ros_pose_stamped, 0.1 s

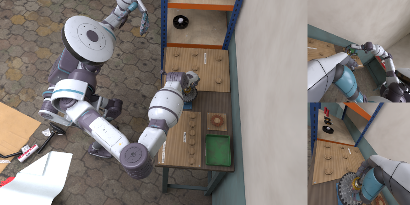R 639 33 949, 0 -1 -100, 64 77 0, 50, tips 21 22 153, 34 92 154, 9 94 155. L 296 269 1151, -40 -86 -32, -92 35 19, 119, tips 21 14 152, 30 -130 154, 6 -130 154. Base. Camera 604 -827 2341, -9 47 -88, 99 14 -2
right_pose: {position: {x: 0.6387, y: 0.0327, z: 0.9495}, orientation: {x: 0.342, y: 0.940, z: -0.002, w: 0.002}}
right_gripper: {position: 0.0501}
right_thumb: {thumb_x: 0.0213, thumb_y: 0.0224, thumb_z: 0.1529}
right_index: {index_x: 0.0338, index_y: 0.0922, index_z: 0.1540}
right_middle: {middle_x: 0.0087, middle_y: 0.0936, middle_z: 0.1546}
left_pose: {position: {x: 0.2958, y: 0.2689, z: 1.1507}, orientation: {x: 0.505, y: -0.634, z: 0.263, w: 0.523}}
left_gripper: {position: 0.1190}
left_thumb: {thumb_x: 0.0214, thumb_y: 0.0136, thumb_z: 0.1519}
left_index: {index_x: 0.0299, index_y: -0.1297, index_z: 0.1536}
left_middle: {middle_x: 0.0058, middle_y: -0.1302, middle_z: 0.1545}
base: {forward: 0.0000, left: 0.0000, turn_left: 0.000}

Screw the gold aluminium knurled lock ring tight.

right_pose: {position: {x: 0.6400, y: 0.0332, z: 0.9505}, orientation: {x: 0.306, y: 0.952, z: 0.004, w: -0.003}}
right_gripper: {position: 0.0498}
right_thumb: {thumb_x: 0.0211, thumb_y: 0.0225, thumb_z: 0.1529}
right_index: {index_x: 0.0338, index_y: 0.0921, index_z: 0.1540}
right_middle: {middle_x: 0.0086, middle_y: 0.0935, middle_z: 0.1545}
left_pose: {position: {x: 0.2959, y: 0.2691, z: 1.1507}, orientation: {x: 0.505, y: -0.635, z: 0.262, w: 0.523}}
left_thumb: {thumb_x: 0.0213, thumb_y: 0.0135, thumb_z: 0.1519}
left_index: {index_x: 0.0300, index_y: -0.1296, index_z: 0.1536}
left_middle: {middle_x: 0.0058, middle_y: -0.1301, middle_z: 0.1545}
